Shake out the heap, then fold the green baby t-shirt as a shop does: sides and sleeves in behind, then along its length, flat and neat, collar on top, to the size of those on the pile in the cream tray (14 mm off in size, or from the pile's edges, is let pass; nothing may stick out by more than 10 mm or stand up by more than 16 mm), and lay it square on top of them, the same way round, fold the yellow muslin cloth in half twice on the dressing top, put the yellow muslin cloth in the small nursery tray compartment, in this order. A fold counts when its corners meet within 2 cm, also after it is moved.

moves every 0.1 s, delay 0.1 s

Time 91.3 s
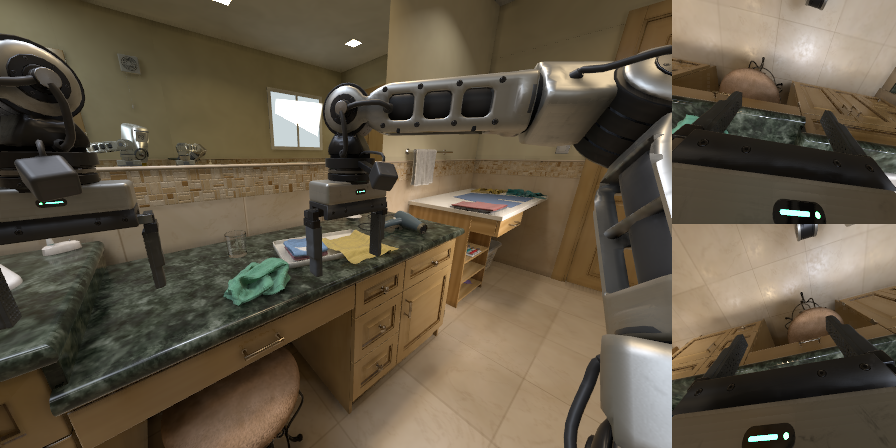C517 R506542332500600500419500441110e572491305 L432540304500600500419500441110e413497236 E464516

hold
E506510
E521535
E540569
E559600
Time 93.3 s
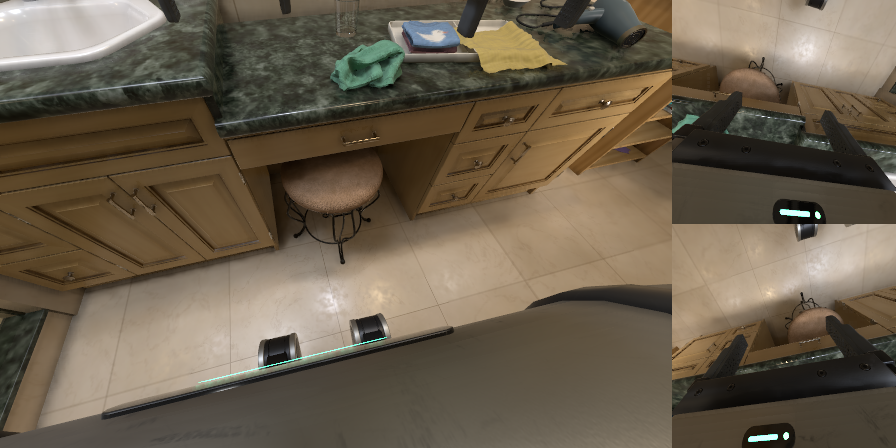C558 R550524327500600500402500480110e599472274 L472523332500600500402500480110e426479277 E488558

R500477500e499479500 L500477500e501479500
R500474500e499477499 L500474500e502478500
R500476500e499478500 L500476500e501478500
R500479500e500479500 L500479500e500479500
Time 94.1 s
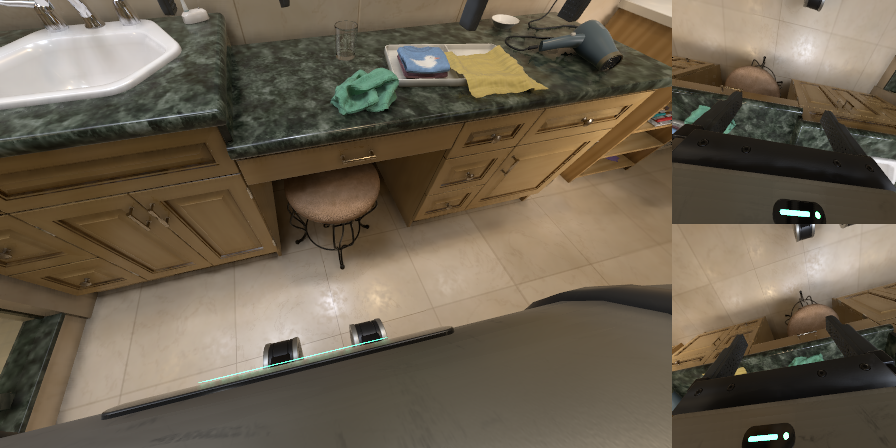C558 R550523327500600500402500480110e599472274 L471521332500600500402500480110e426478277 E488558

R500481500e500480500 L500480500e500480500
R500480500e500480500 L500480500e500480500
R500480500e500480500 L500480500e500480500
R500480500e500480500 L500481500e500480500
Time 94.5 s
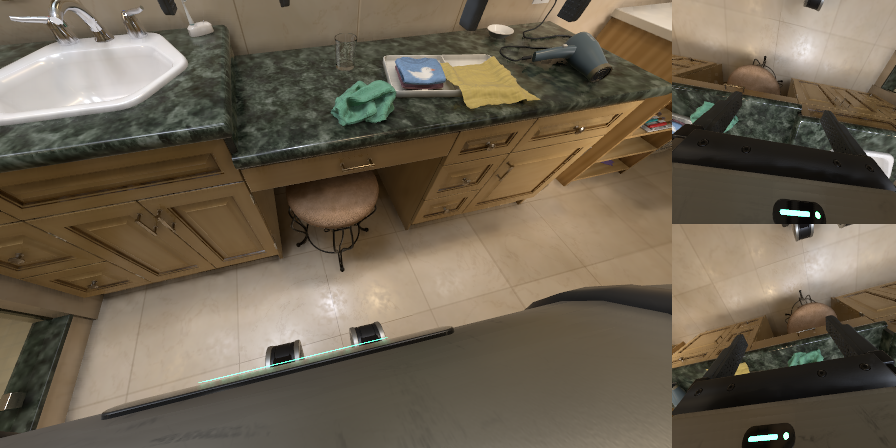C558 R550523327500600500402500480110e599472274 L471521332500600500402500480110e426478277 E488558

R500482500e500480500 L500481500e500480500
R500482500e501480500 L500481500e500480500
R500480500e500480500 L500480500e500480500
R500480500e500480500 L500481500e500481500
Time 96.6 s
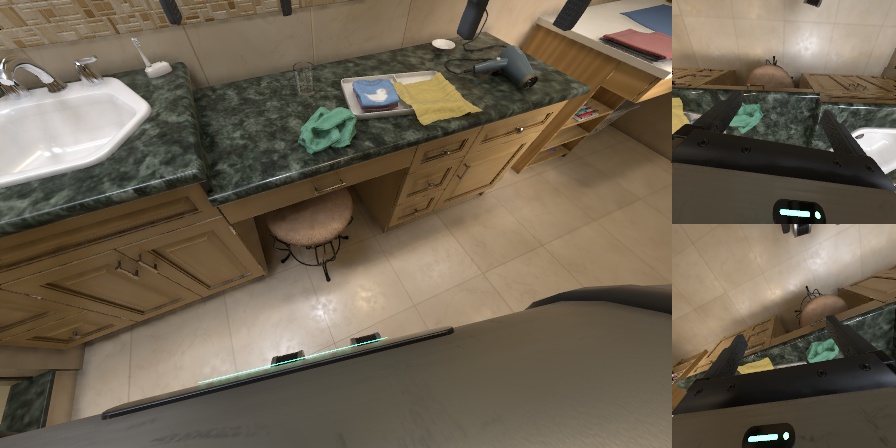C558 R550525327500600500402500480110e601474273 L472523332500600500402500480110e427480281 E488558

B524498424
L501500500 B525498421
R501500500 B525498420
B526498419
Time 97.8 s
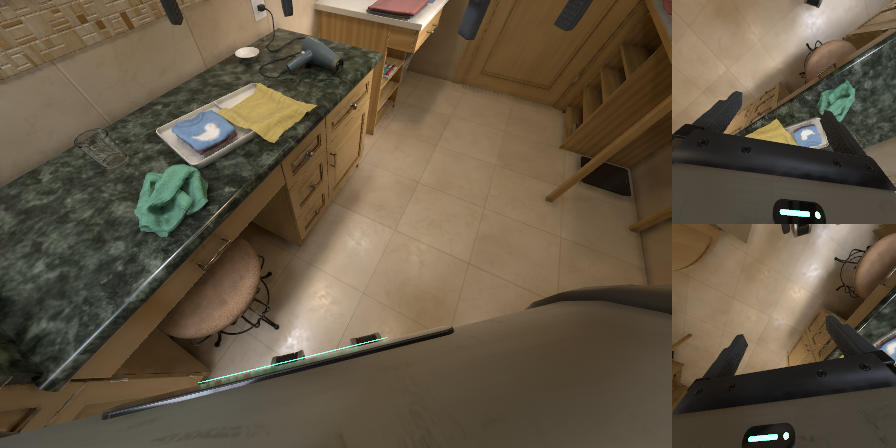C558 R550525327500600500402500480110e601474273 L472523332500600500402500480110e427480280 E488558

R499500500 L499500499 B509500471
B506500482
L499499500
R499499500 L499499500 B503500507
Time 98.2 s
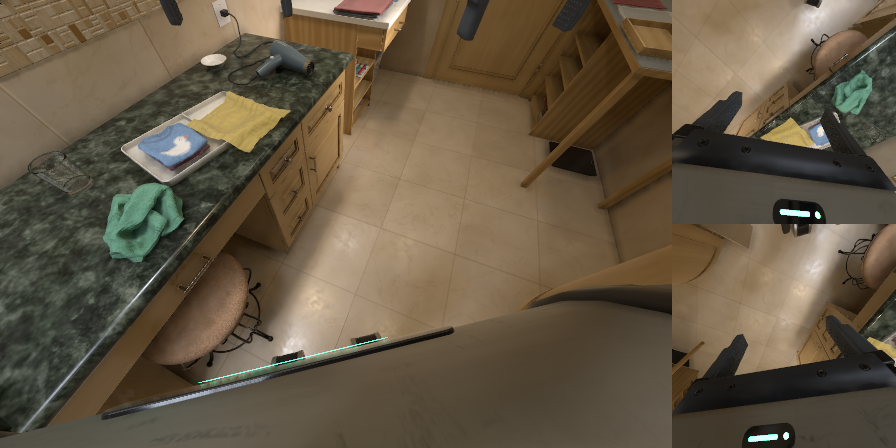C558 R550525327500600500402500480110e600474274 L472523332500600500402500480110e426480278 E488558

B507500524
L498501500 B513501541
R498501502 B517501555
L498500501 B520501563
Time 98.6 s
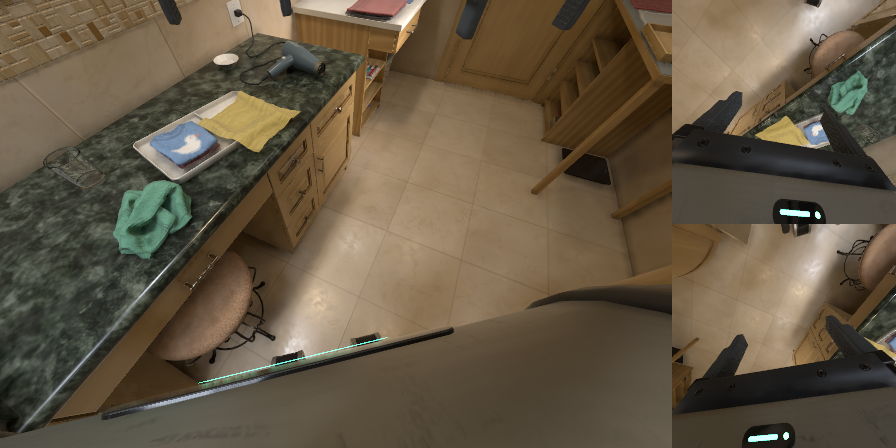C558 R550525327500600500402500480110e598474278 L471523332500600500402500480110e424480277 E488558

B520501565
B519501561
B515501551
L500500499 B511500536
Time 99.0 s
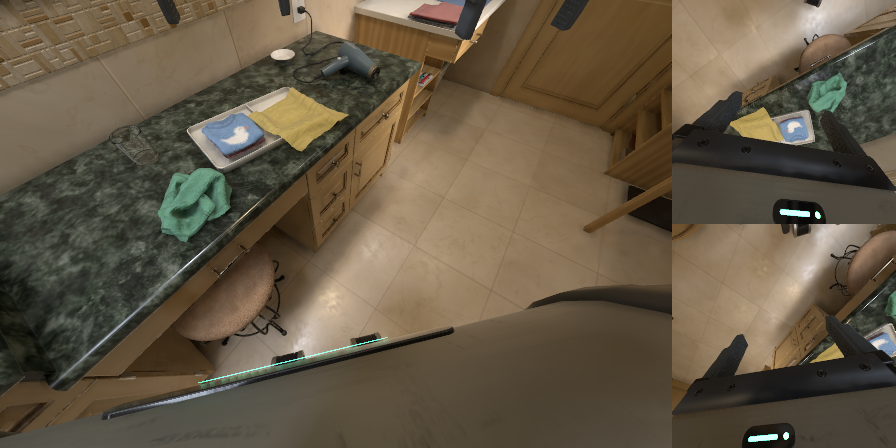C558 R550525327500600500402500480110e598473277 L471523332500600500402500480110e424480277 E488558

L501500499 B505500518
R502500499
B500500500
B501500502
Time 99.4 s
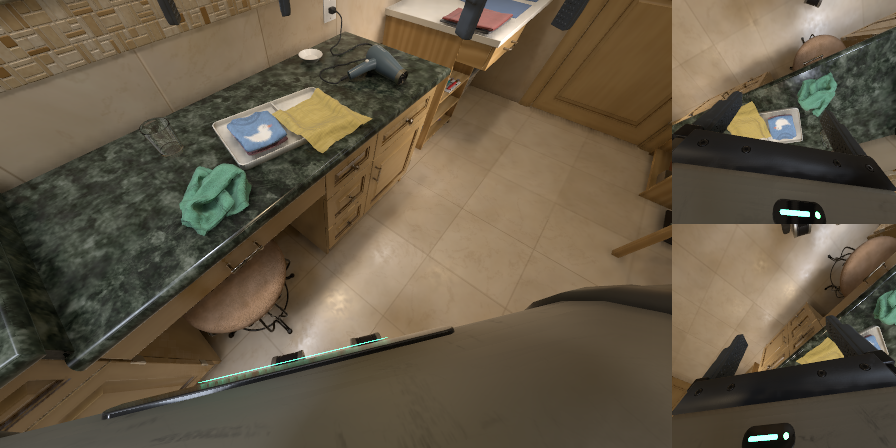C558 R550525327500600500402500480110e599474275 L471523332500600500402500480110e426480278 E488558

L500500501 B502500506
B502500508
B503500509
B503500510
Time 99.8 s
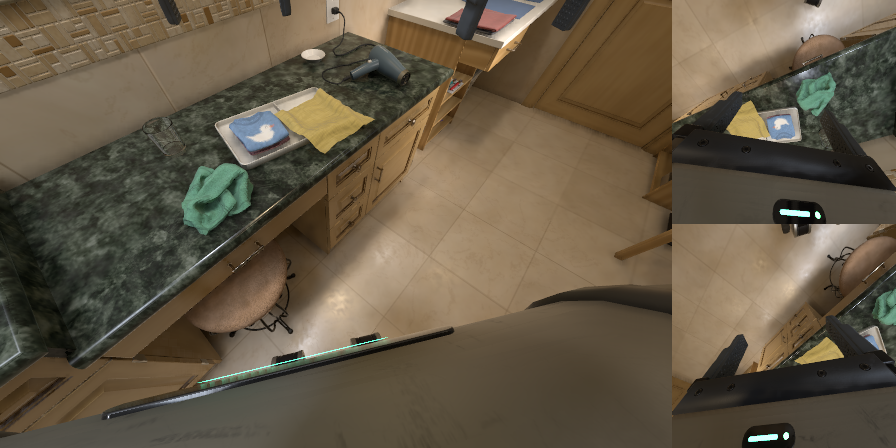C558 R550525327500600500402500480110e599474275 L472523332500600500402500480110e425480278 E488558

B504500511
B504500513
B504500514
B504500515
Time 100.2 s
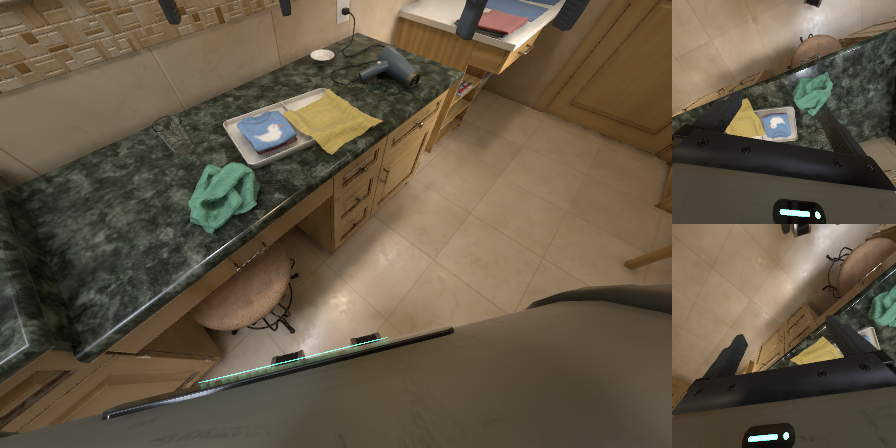C558 R550525327500600500402500480110e599474275 L472523332500600500402500480110e425480277 E488558

B505500516
B505500517
B505500517
B506500517
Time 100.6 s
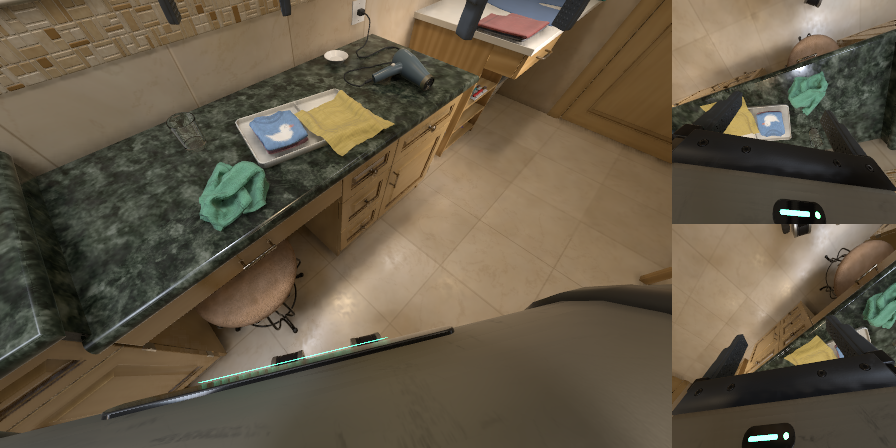C558 R550525327500600500402500480110e599474275 L472523332500600500402500480110e425480277 E488558

B506500518
B505500518
B505501518
B505501517
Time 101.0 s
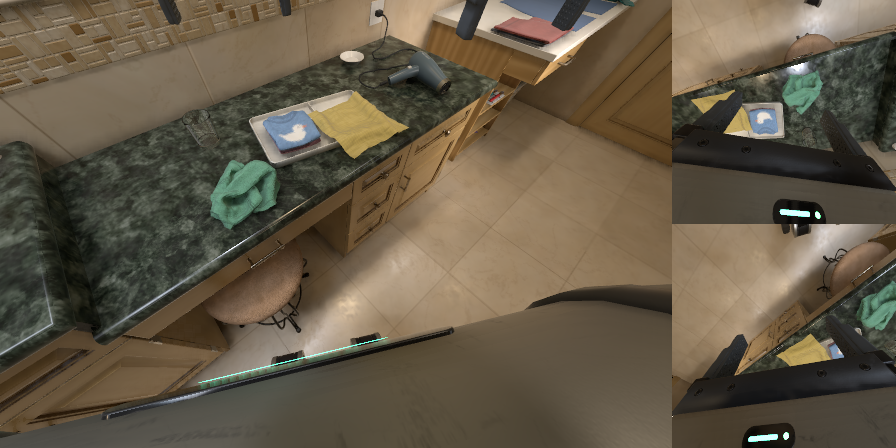C558 R550525327500600500402500480110e599474275 L472523332500600500402500480110e425480277 E488558

B505500517
B505500516
B505500515
B505500514
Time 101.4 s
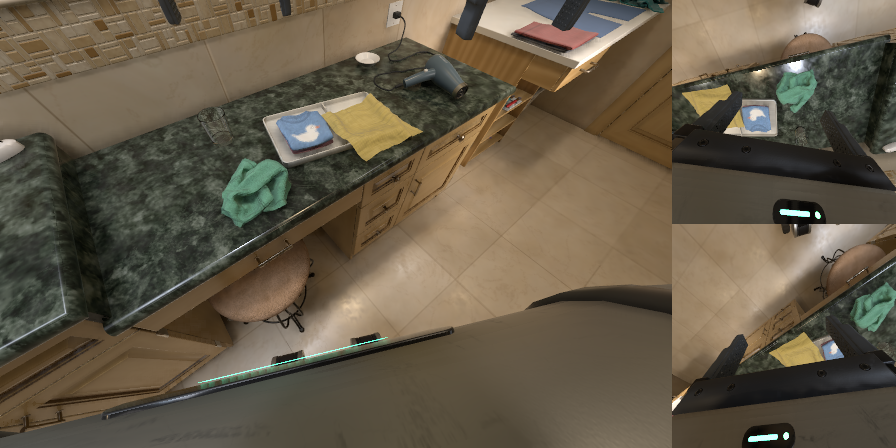C558 R550525327500600500402500480110e599474275 L471523332500600500402500480110e425480277 E488558

B504500514
B504500513
B503500511
B503500509
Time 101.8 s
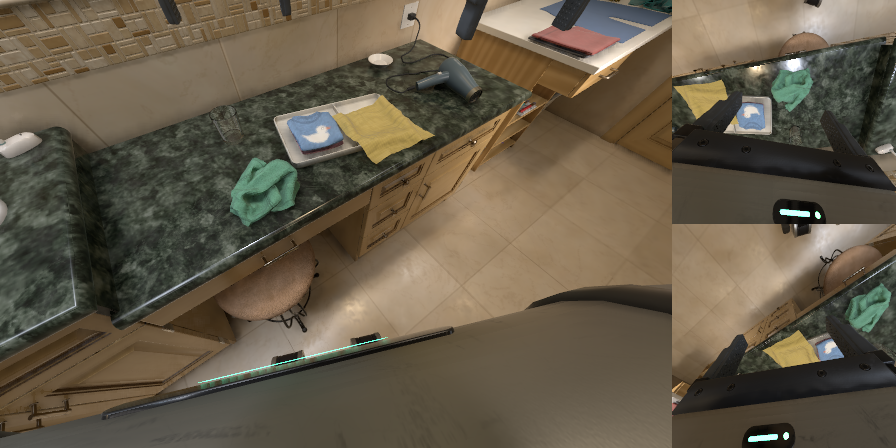C558 R550525327500600500402500480110e599474275 L472523332500600500402500480110e425480278 E488558

B502500508
B502500506
B502500505
hold
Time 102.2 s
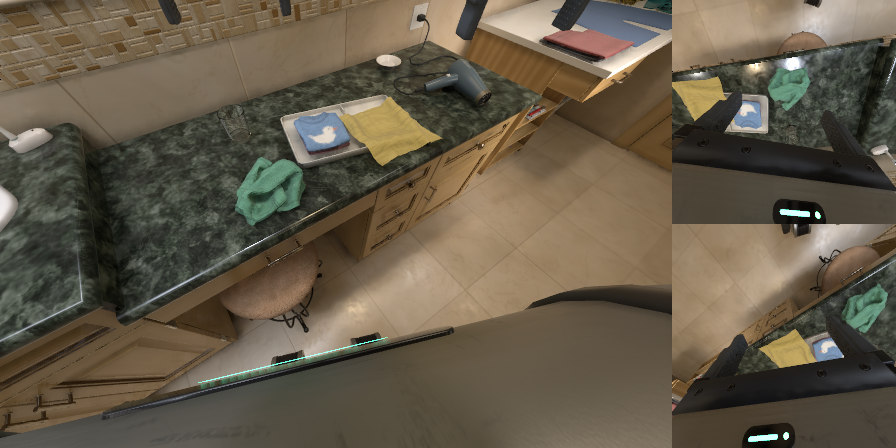C558 R550525327500600500402500480110e599474275 L472523332500600500402500480110e426480278 E488558

hold
B500500501
hold
B500500502
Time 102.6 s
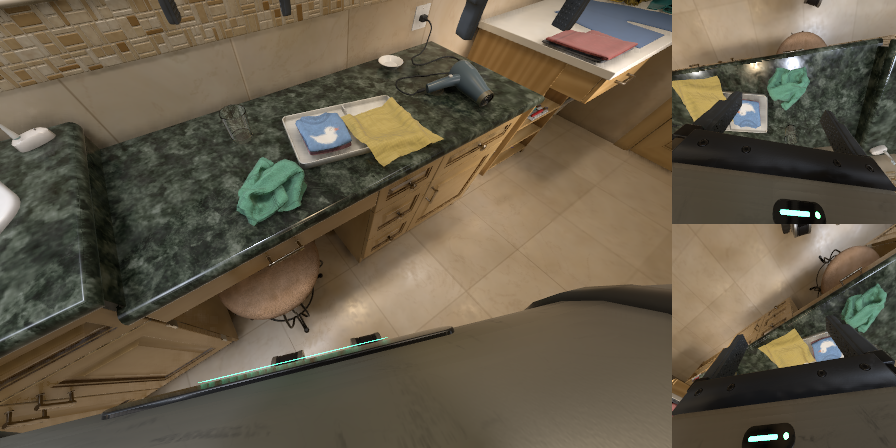C558 R550525327500600500402500480110e599474275 L472523332500600500402500480110e426480278 E488558

hold
B501500502
B501500503
B502500504
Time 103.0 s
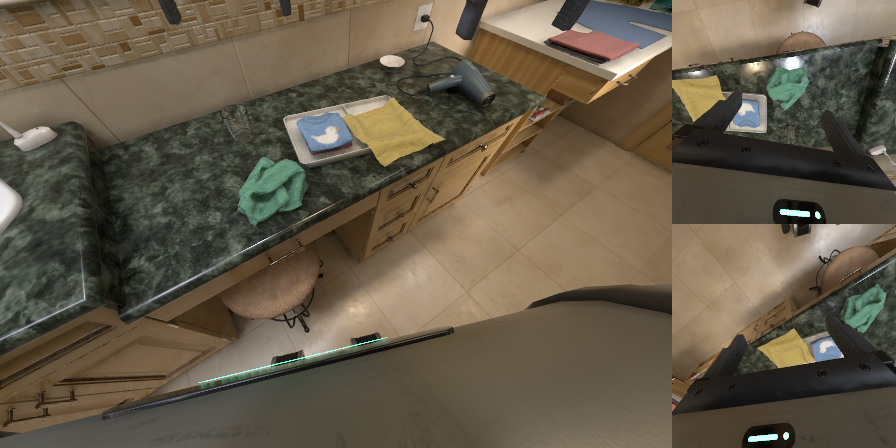C558 R550525327500600500402500480110e599474275 L472523332500600500402500480110e426480278 E488558

B502500505
B502500505
B501500505
B501500506
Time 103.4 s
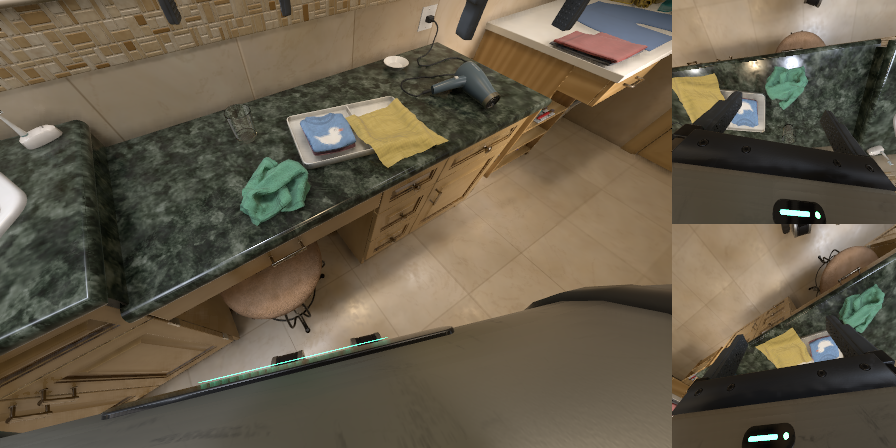C558 R550525327500600500402500480110e599474275 L472523332500600500402500480110e426480277 E488558

B502500507
B502500507
B502500507
B502500507
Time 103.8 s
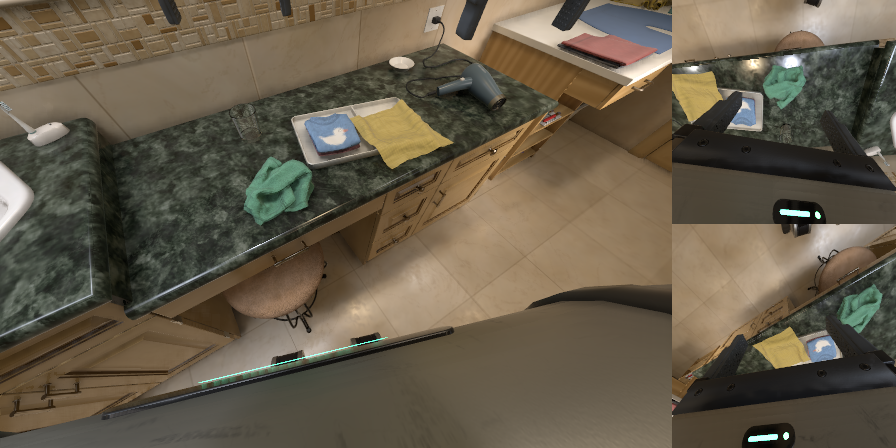C558 R550525327500600500402500480110e599474275 L472523332500600500402500480110e426480277 E488558

B503500508
B503500508
B503500508
B502500508
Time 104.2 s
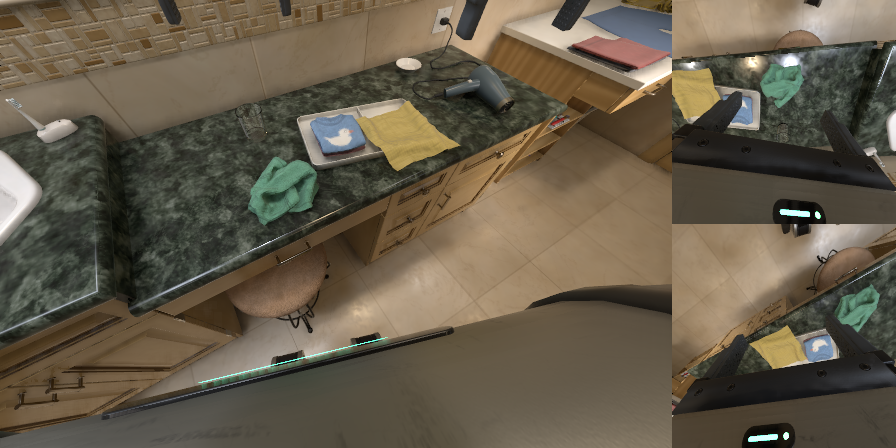C558 R550525327500600500402500480110e599474275 L472523332500600500402500480110e426480277 E488558

B502500509
B503500509
B503500509
B497501491
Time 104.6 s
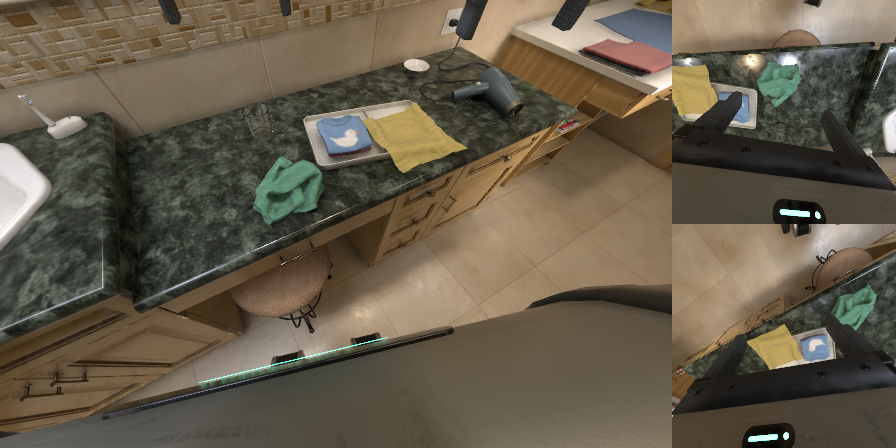C558 R550525327500600500402500480110e599474275 L472523332500600500402500480110e425480278 E488558

B493502477
B494502480
hold
hold
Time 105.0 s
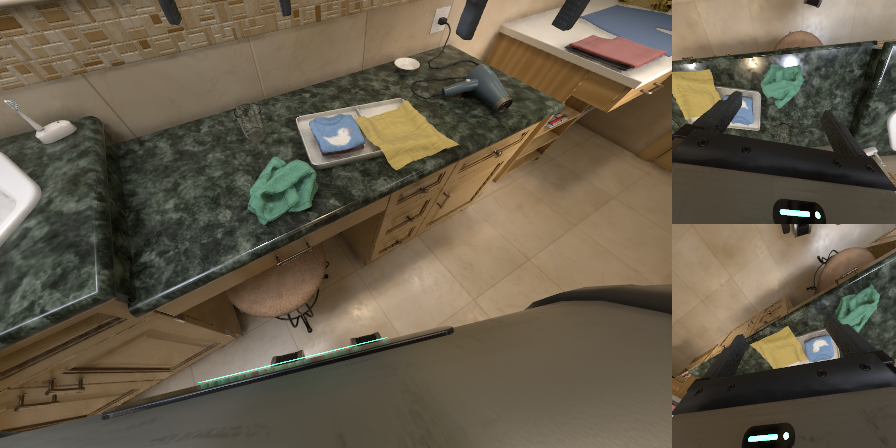C558 R550525327499600500402500480110e599474275 L472523332500600500402500480110e425480278 E488558

hold
hold
hold
hold
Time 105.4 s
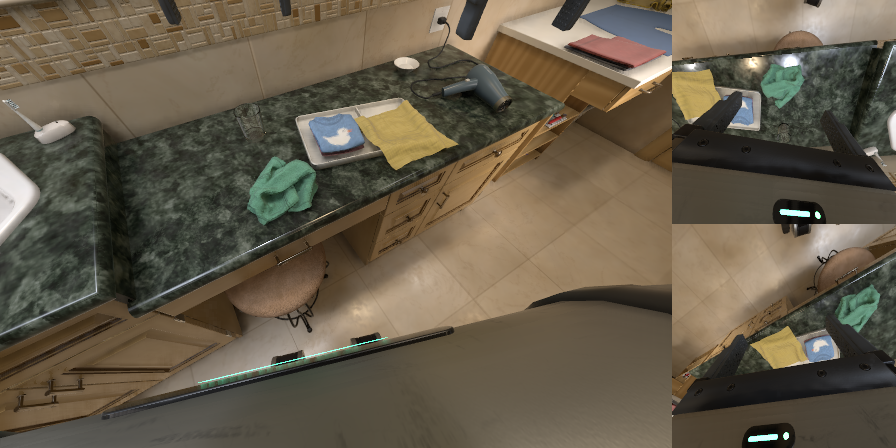C558 R550525327500600500402500480110e599474275 L471523332500600500402500480110e426480278 E488558

hold
hold
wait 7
B499500497
B498500493
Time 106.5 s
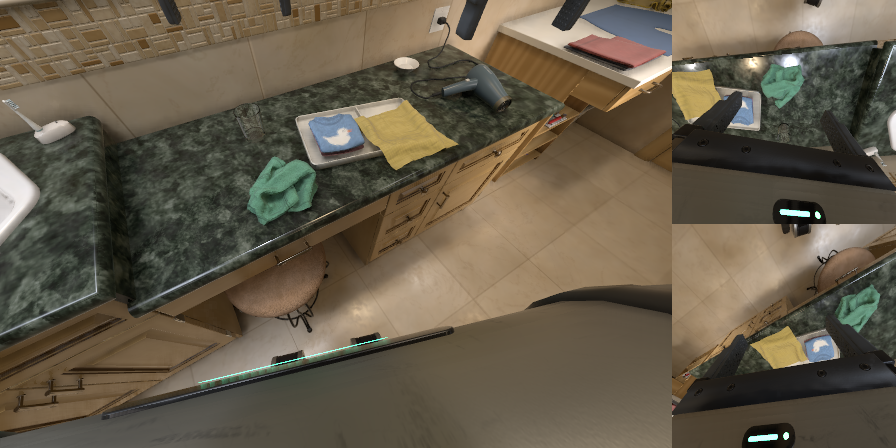C558 R550525327500600500402500480110e600474274 L472523332500600500402500480110e426480278 E488558

B497500491
B498500492
B501500502 E501497
R499500501 L499500500 E508484
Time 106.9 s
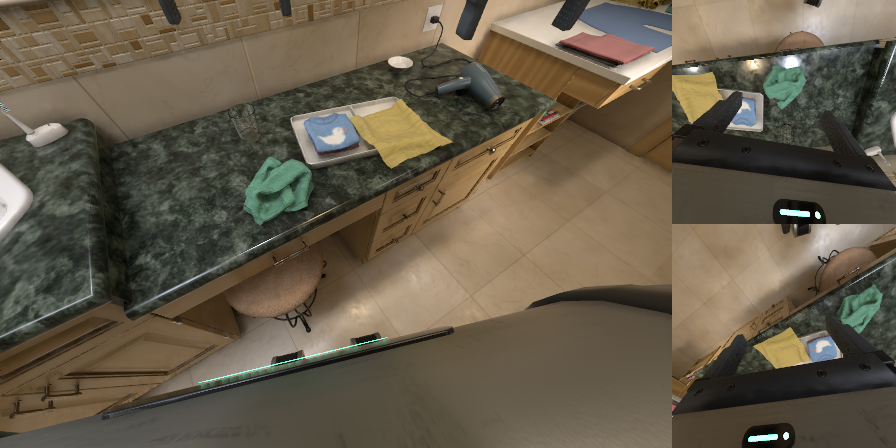C558 R550525327500600500402500480110e599474275 L472523332500600500402500480110e425480278 E488558

R497500502 L497501500 E516469
R499500500 L499500500 E518465
hold
R502500499 L502500500
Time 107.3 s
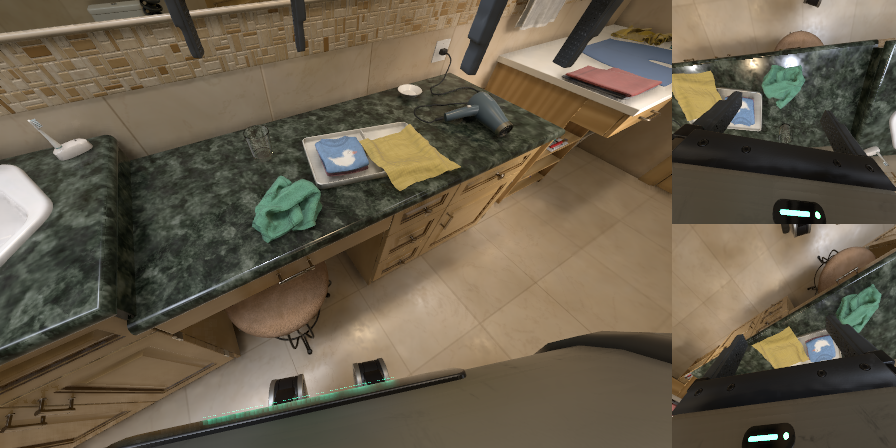C552 R555527322500600500401500485110e601476267 L477525332500600500401500485110e428482280 E491552

hold
hold
hold
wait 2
L498503501500496500500
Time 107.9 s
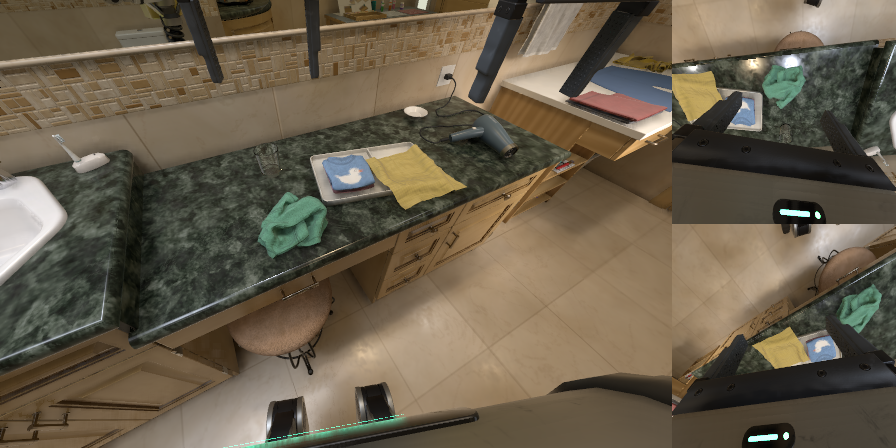C550 R557527321500600500401500486110e602476265 L479526332500600500401500486110e429483280 E492550

L496506502501493500497
L495508502502491500500
L495508502502490500500
L495508502501489499500
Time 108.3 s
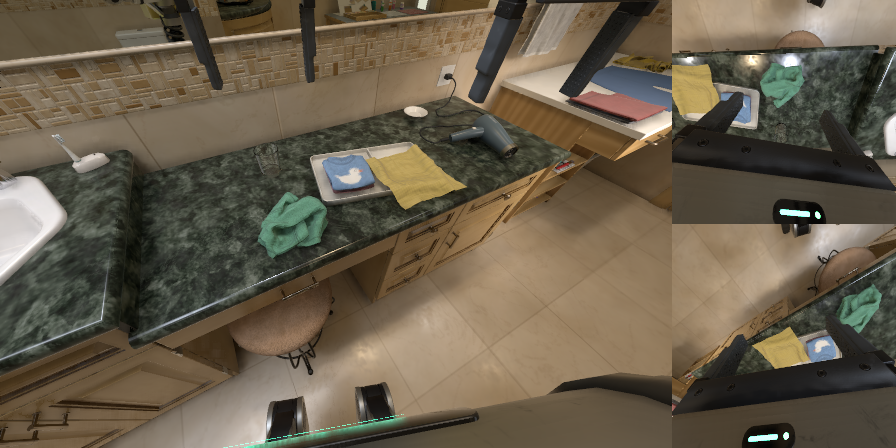C550 R557527321500600500401500486110e602476265 L477528332500600502403500476107e427483280 E492550

L494509503501488499496
L493511503502487499500
L493511503502487499500
L493511503502486499500
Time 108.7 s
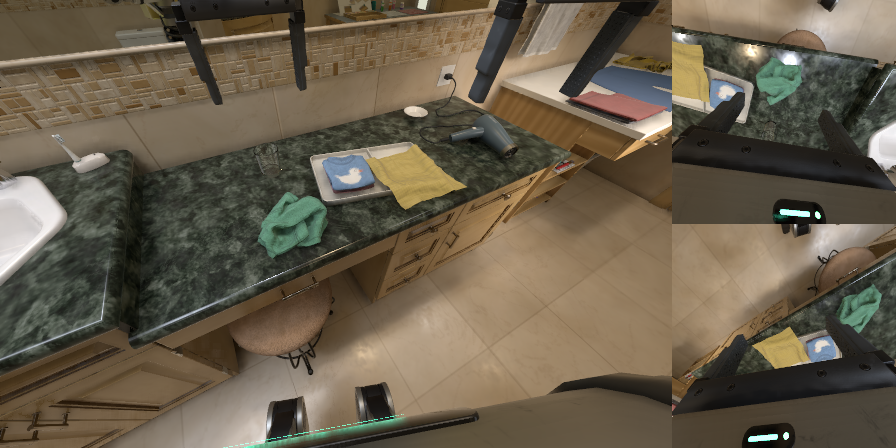C550 R557527321500600500401500486110e602476265 L474533333501600504409502459103e424484279 E492550

L493512503502485499495
L493512503502485499500e495498496
L492512504502484499500
L491513504502484499500
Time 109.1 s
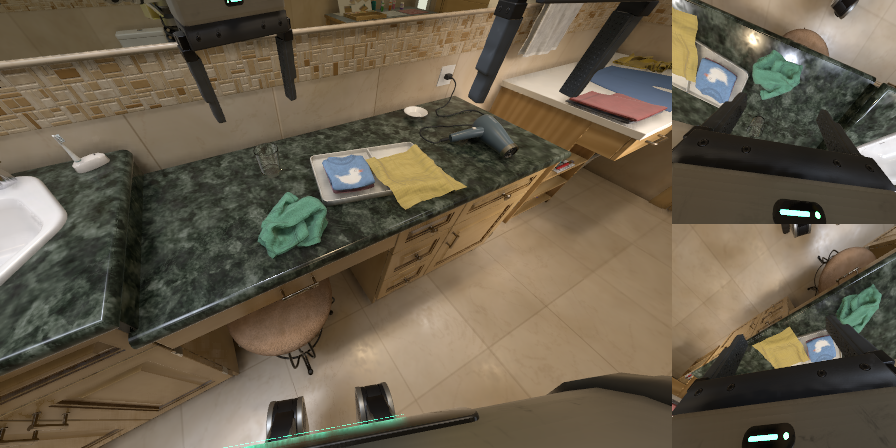C550 R557527321500600500401500486110e602476265 L471538335501600507420505440098e421483278 E492550

L491513504502483498495
L491514503502483498500
L491514503503482498497
L491514504503482498500
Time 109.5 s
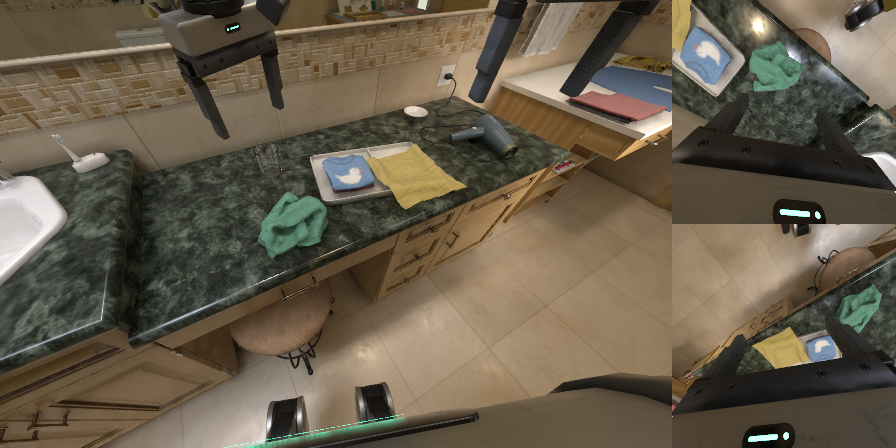C550 R557527321500600500401500486110e602476265 L468544336501599511438509422090e418484277 E492550

L491514504502482497497
L490515504502482497500
L490515504502481497497e496499497
L490515504503481497500
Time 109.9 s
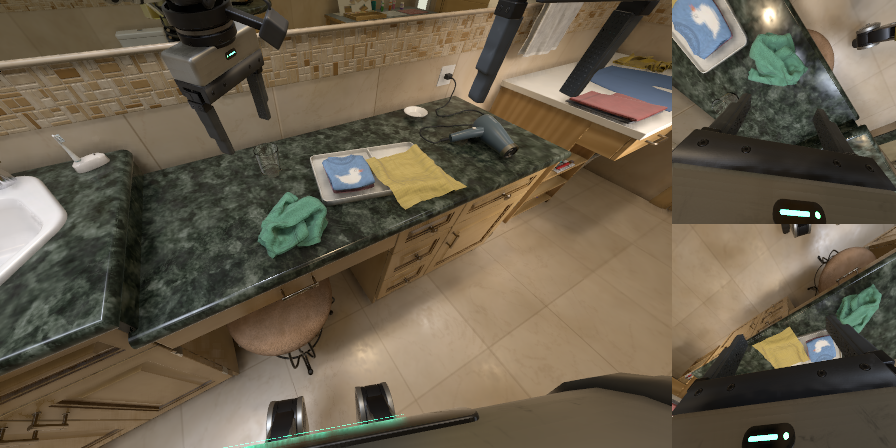C550 R557527321500600500401500486110e602476265 L463550338502599514462514408084e415485276 E492550

L491515504503481497497
L490515504502481497500
L490516505502481496497
L490516504502481496500e490509501
